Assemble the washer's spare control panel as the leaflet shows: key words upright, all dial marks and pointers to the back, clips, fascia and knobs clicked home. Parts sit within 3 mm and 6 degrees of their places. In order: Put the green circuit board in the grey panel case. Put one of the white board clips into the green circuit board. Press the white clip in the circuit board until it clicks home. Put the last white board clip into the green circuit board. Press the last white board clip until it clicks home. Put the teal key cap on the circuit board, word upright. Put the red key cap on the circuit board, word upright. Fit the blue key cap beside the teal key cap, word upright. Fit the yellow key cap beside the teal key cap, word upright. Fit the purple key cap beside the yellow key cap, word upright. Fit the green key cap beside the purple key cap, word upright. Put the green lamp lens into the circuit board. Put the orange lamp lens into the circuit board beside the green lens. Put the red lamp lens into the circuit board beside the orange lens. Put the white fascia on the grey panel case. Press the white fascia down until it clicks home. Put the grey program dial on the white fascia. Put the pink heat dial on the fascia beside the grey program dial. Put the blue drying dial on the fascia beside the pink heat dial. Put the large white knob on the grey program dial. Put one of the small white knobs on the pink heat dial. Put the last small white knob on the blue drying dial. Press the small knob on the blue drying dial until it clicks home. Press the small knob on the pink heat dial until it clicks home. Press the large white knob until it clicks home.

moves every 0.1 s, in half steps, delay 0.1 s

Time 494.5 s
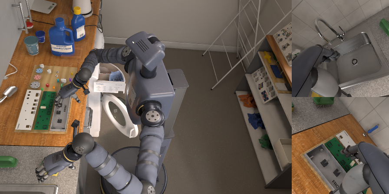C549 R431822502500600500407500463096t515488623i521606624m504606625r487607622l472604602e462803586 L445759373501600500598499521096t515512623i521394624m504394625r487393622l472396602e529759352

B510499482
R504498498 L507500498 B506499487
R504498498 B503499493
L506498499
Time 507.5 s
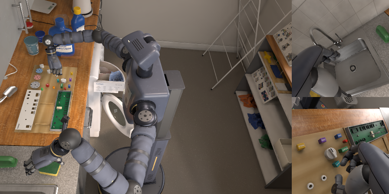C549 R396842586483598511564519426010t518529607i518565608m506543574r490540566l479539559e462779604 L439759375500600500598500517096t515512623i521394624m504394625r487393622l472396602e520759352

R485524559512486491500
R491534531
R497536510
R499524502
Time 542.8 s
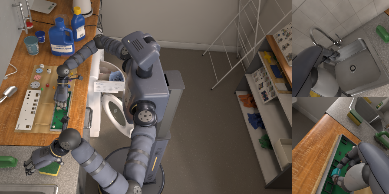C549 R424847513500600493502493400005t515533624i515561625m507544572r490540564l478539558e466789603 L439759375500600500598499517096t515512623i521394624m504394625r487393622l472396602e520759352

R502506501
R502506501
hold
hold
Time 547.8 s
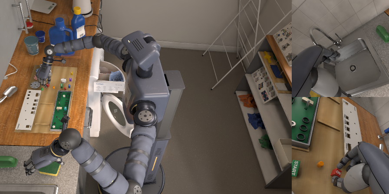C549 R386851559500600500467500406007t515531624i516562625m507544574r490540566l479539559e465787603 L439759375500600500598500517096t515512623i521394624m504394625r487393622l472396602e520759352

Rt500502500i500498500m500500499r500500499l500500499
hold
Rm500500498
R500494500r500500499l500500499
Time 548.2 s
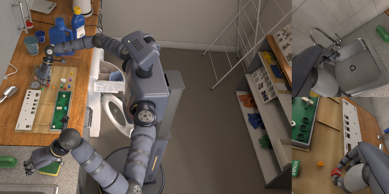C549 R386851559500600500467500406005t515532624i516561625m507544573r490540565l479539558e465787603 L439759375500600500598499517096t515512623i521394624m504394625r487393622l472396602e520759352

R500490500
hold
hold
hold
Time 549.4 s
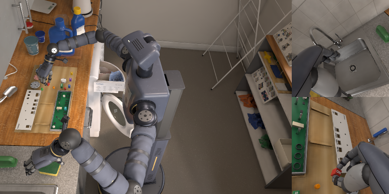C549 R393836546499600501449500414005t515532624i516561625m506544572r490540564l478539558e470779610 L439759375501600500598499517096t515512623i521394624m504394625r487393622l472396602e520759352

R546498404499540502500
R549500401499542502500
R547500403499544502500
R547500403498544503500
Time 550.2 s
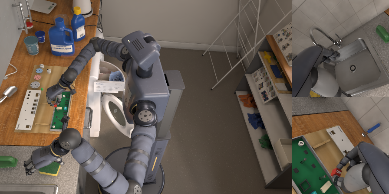C549 R413836504496600500408496460005t515532624i516561625m506544572r490540564l478539558e457795589 L439759375500600500598499517096t515512623i521394624m504394625r487393622l472396602e520759352

R542506413499538502500
R537514422499534502500
R533524434499528502500e488538407
R526530450499522502500e496530426
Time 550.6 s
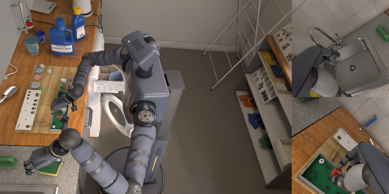C549 R423839484495600500401495489005t515532624i516561625m506544572r490540564l478539558e452806567 L439759375500600500598499517096t515512623i521394624m504394625r487393622l472396602e520759352

R515536471500514500500e505524458
R507538488e509516485
R501524498
R502508501500500500500
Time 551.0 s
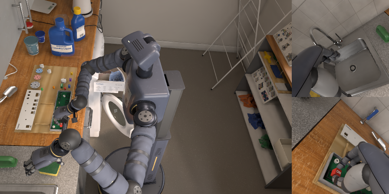C549 R425846480495600500400495495005t515532624i516561625m506544572r490540564l478539558e453810562 L439759375500600500598499517096t515512623i521394624m504394625r487393622l472396602e520759352

hold
hold
R498502499502504501500
R498504499503506502500
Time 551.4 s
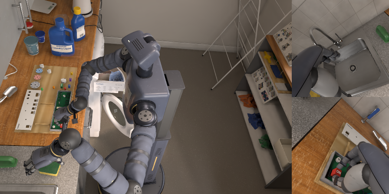C549 R425846480494600501400494496005t515532624i516561625m506544572r490540564l478539558e454810561 L439759375500600500598499517096t515512623i521394624m504394625r487393622l472396602e520759352

R500506500503506500500
R500506500
R500506500
R500506500
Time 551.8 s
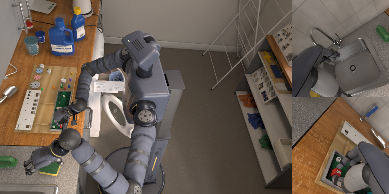C549 R424847480494600502400494499005t515532624i516561625m506544572r490540564l478539558e454811560 L439759375500600500598499517096t515512623i521394624m504394625r487393622l472396602e520759352

hold
hold
hold
hold
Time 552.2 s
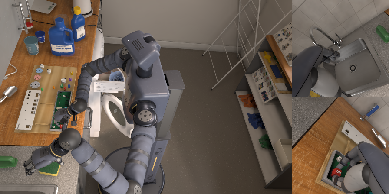C549 R424848480494600502400494499005t515532624i516561625m506544572r490540564l478539558e454811560 L439759375500600500598499517096t515512623i521394624m504394625r487393622l472396602e520759352

Rt501500500i500499500
Rt500498500i500502500
Rt500497500i500503500
Rt500497500i500504500
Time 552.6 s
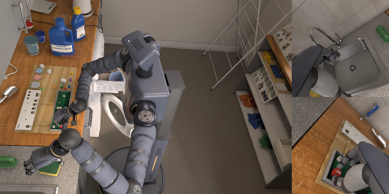C549 R424848480494600502400494499007t515531624i516562625m506544572r490540564l478539558e454811560 L439759375500600500598499517096t515512623i521394624m504394625r487393622l472396602e520759352

hold
Rt500497500
R502500501t500497500
R502498501t500496501
R502494501
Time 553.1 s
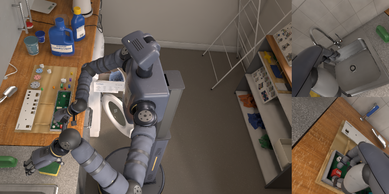C549 R424848480494600502400494499010t515530624i516565625m506544572r490540564l478539558e454811560 L439759375500600500598499517096t515512623i521394624m504394625r487393622l472396602e520759352

R500482503500496500500t499496501
R498466509502490501500t500499500m500500501r500500501l500500501
R499466524503476500500t500501500m500500502
R497478543501454498500i499501500r500500502
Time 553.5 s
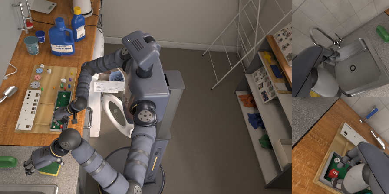C549 R424842482494600503401494490013t515526625i516565625m506543573r490540565l478539558e453808564 L439759375500600500598499517096t515512623i521394624m504394625r487393622l472396602e520759352

R497490556502440497500l501500501e509448613
R498494562502434497500m500500501
R498496562502434497500
R498498559502434497500
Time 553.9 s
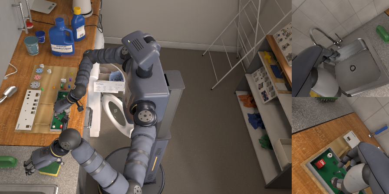C549 R424841493495600503413497451012t515528625i515566625m506543574r490540566l479539559e456796587 L439759375500600500598499517096t515512623i521394624m504394625r487393622l472396602e520759352

R497500556501432496500t500504499i500498499
R498500559501432496500m500500499r500500499l500500499
R496500560501434496500i500498500m500500499r499500500l499500500
R495500559500436497500r500500499l500500499
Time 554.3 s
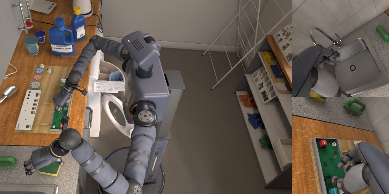C549 R424841507496600503453501412008t515531624i515564625m506543573r490540565l479539559e463783603 L439759375500600500598500517096t515512623i521394624m504394625r487393622l472396602e520759352

R493500558501438498500m500500499r500500499
R496500558501436498500t500498500i500500501m500500501r500500501l501500501
R496498558501434496500r500500501
R496498558501434496500l500500501
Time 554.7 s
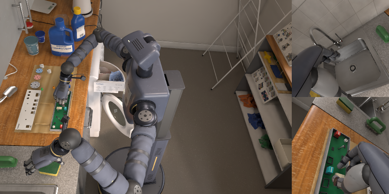C549 R423841518496600502493502400008t515531624i515564626m506543573r490540566l479539559e466778607 L439759375500600500598500517096t515512623i521394624m504394625r487393622l472396602e520759352

R496500558500434497500i500500499
R498502559501434498500i500501500
R496500560502432497500i500500499
R495500559502432497500e476496482
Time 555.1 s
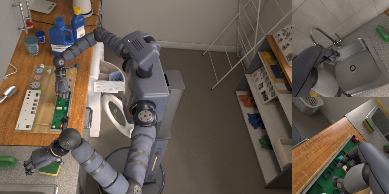C549 R422840531497600500541502409010t515529624i515565626m506543574r490540566l479539559e464778606 L439759375500600500598500517096t515512623i521394624m504394625r487393622l472396602e520759352

R496500558502434497500
R498502559504434498500
R498502559504434498500
R496502560502434497500
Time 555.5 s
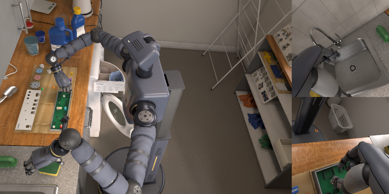C549 R422840545498600500583501444009t515529624i515564625m506543574r490540566l479539559e460777602 L439759375500600500598500517096t515512623i521394624m504394625r487393622l472396602e520759352

R496502560502432497500
R498504559503432500500e484490488
R498508554503440500500
R499514544504452498500
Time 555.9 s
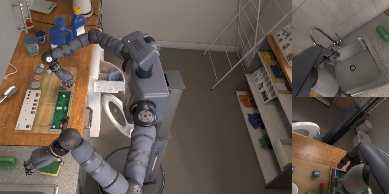C549 R421841558499600499599501489009t515529624i515564625m506543574r490540566l479539559e458776600 L439759375500600500598499517096t515512623i521394624m504394625r487393622l472396602e520759352

R500514530504466498500
R499508514503484500500
hold
hold
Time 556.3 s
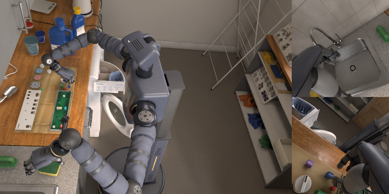C549 R421843562500600500600500505009t515529624i515564625m506543574r490540566l479539559e457776600 L439759375500600500598499517096t515512623i521394624m504394625r487393622l472396602e520759352

hold
R500512500
R502526501500498500500
R502532501
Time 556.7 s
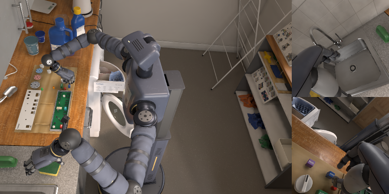C549 R421846562500600500600500505009t515529624i515564625m506543574r490540566l479539559e457778599 L439759375500600500598500517096t515512623i521394624m504394625r487393622l472396602e520759352

R500530500
R500522500
R501516498
hold
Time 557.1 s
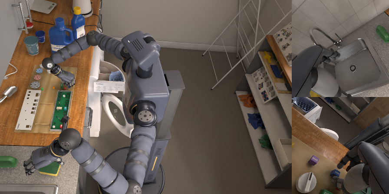C549 R421851562500600500600500505009t515529624i515564625m506543574r490540566l479539559e457780598 L439759375500600500598499517096t515512623i521394624m504394625r487393622l472396602e520759352

R500502500
Rt500503501i500498501
Ri500497501
Rt500504500i500496500
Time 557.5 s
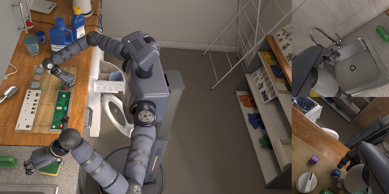C549 R421851561500600500600500505007t515531625i515563626m506543574r490540566l479539559e457780598 L439759375500600500598499517096t515512623i521394624m504394625r487393622l472396602e520759352

Rt500502499
Rt500503499i500497499m500500499r500500499l500500499
Rt500503500i500498500m499500500r500501500l501500500
Rt500501500m500500499r500500499
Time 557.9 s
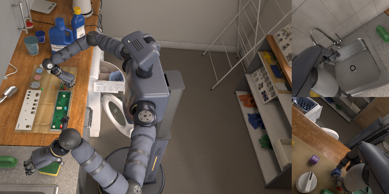C549 R421851561500600500600500505003t515534624i516560626m506543574r490540566l479539559e457780598 L439759375500600500598499517096t515512623i521394624m504394625r487393622l472396602e520759352

Rm500500499l500500499
Rt500502499i501496499m500500498r500500498
R502494501
R502490501i500497499
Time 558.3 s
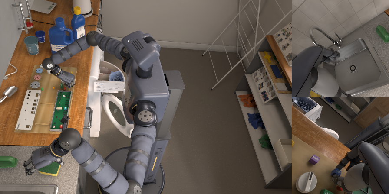C549 R421851562500600500600500505003t515533624i516559625m506543572r490540564l478539558e457780598 L439759375500600500598499517096t515512623i521394624m504394625r487393622l472396602e520759352

R500492500l501500499
Ri500498500
hold
hold
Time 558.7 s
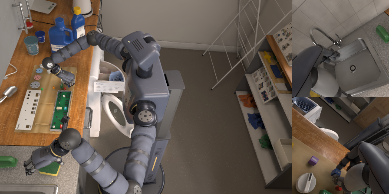C549 R421850562500600500600500505003t515533624i516559626m506543572r490540564l479539557e457779598 L439759375500600500598499517096t515512623i521394624m504394625r487393622l472396602e520759352

R500478500
R500458497
R502450481
R502456461501502498500
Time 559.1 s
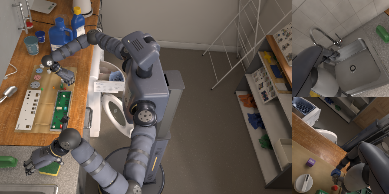C549 R421843560500600500600500505003t515533624i516559626m506543572r490540564l479539557e457777599 L439759375500600500598499517096t515512623i521394624m504394625r487393622l472396602e520759352

R504472432501502496500e470488470
R504488410500500493500e458486453
R505496398500502493500e455500440
R505498395502502494500e459512435
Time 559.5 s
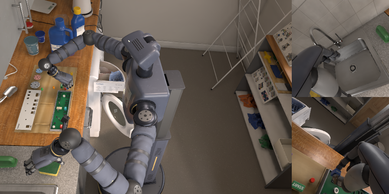C549 R422839539505600501600495504003t515533624i516559626m506543572r490540564l479539557e449776590 L439759375501600500598499517096t515512623i521394624m504394625r487393622l472396602e520759352

R506500394501502496500e463516431
R506500394499502494500e465516425
R507502396499502494500e469514423
R506504401499502494500
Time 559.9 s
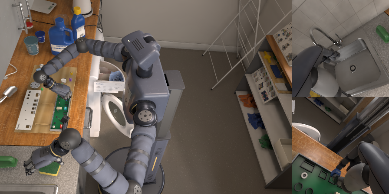C549 R424839519508600502600492503003t515533624i516559626m506543572r490540564l479539557e441779573 L439759375500600500598500517096t515512623i521394624m504394625r487393622l472396602e520759352

R505510415501502496500
R503518434
R502530464498500499500
R503534490
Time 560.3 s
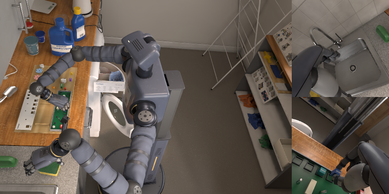C549 R424843504511599502599489502003t515533624i516559626m506543572r490540564l479539557e438783561 L439759375500600500598499517096t515512623i521394624m504394625r487393622l472396602e520759352

R500522503500500500500
hold
R500500500
hold
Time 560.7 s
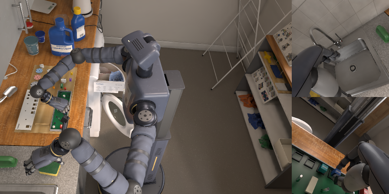C549 R424846505511599502599489502003t515533624i516559626m506543572r490540564l479539557e439784560 L439759375500600500598500517096t515512623i521394624m504394625r487393622l472396602e520759352

hold
hold
R499502502498500499500
R498506503496500495500
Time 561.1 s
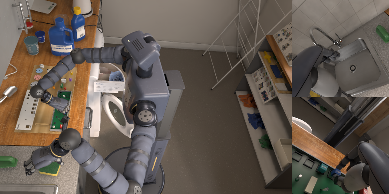C549 R424846505512599502599488502003t515533624i516559626m506543572r490540564l479539557e439784560 L439759375500600500598499517096t515512623i521394624m504394625r487393622l472396602e520759352

R499508502
R500506500
R500506500
R500506500
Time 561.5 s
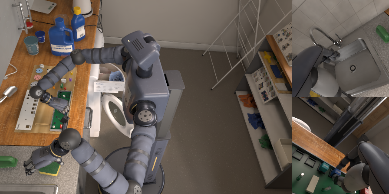C549 R424847505514599501599486502003t515533624i516559626m506543572r490540564l479539557e439785559 L439759375500600500598499517096t515512623i521394624m504394625r487393622l472396602e520759352

hold
hold
hold
Rt500501500i500499499
Rt500501500i500499500
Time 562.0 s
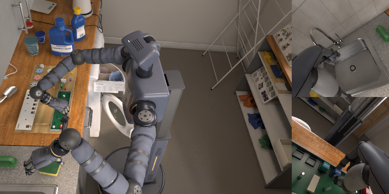C549 R424848505513599501599487502003t515533624i516559626m506543572r490540564l479539557e439786559 L439759375500600500598499517096t515512623i521394624m504394625r487393622l472396602e520759352

Rt500498500i500502500
Rt500497500i500503500
Rt500496500i499504500
Ri499506500
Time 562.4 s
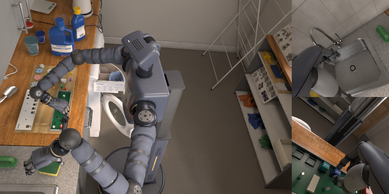C549 R424848505513599501599487502007t515530624i516561626m506543572r490540564l479539557e439786559 L439759375500600500598499517096t515512623i521394624m504394625r487393622l472396602e520759352

Rt500499500i499504500m500500501r500500501l500500501
Rm500500502r500500502l500500502
R500498500
R500494500
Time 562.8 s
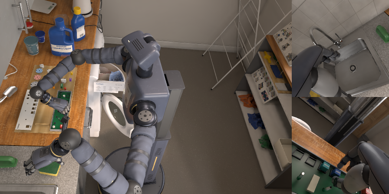C549 R424848505513599501599487502010t515529624i515565626m506543574r490540565l479539559e439786559 L439759375500600500598499517096t515512623i521394624m504394625r487393622l472396602e520759352

R500482503
R500468507e494480511
R498466526i500499499
R498478554500498500500
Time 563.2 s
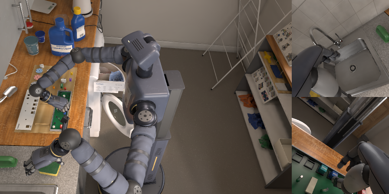C549 R424842509513599501599487502009t515529624i515564625m506543574r490540566l479539559e439782562 L439759375500600500598499517096t515512623i521394624m504394625r487393622l472396602e520759352

R497488579500498503500e513474565
R496494590499498504500i500501500e513466568
R495496595499498504500e522470573
R497498599499498504500
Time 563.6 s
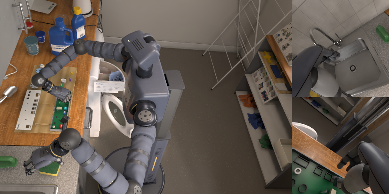C549 R423840526510599501599490504009t515529624i515564625m506543574r490540566l479539559e442776577 L439759375500600500598499517096t515512623i521394624m504394625r487393622l472396602e520759352

R496500600499498504500
R495500602500498503500
R495500605500498503500
R496500603501498506500e536480555
